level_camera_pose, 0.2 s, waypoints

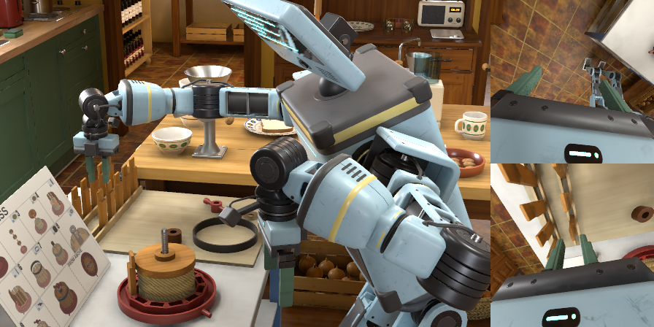R -398 776 1877, -1 100 -1, 98 1 -20, 30. L 51 634 1088, 0 100 0, -17 0 98, 110. Base. Camera 944, 0 37 93, 100 0 0
R401694719499600499598501480030 L513658522500600500483500598110 B500500500

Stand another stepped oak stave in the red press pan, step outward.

R400694719499600499598501480030 B499500500
